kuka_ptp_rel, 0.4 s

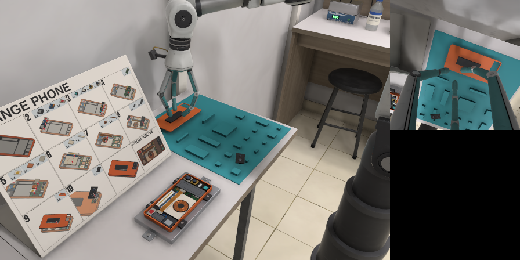R joints 73 30 -88 73 -100 77 -31, 586 -74 63, 0 8 -100, -25 -96 -8, 34, tips 0 -23 199, 20 11 199, -20 11 199. Torso joints 434. Base. Camera 50 680 626, 43 -70 -56, -84 -54 3

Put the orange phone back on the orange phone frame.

PTP_REL {A1 0.04, A2 -0.58, A3 0.19, A4 -3.42, A5 0.49, A6 -0.33, A7 -6.75}
GRIP(33.8)
